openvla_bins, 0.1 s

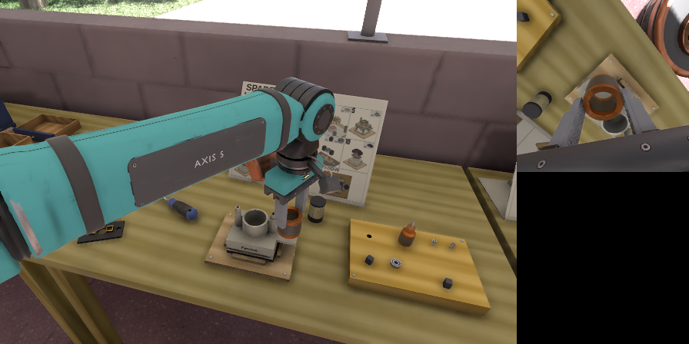R 64 83 594, 0 80 60, -70 43 -57, 48. Camera 1434, 1 -80 -60

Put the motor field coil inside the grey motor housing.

117 122 137 128 128 128 89
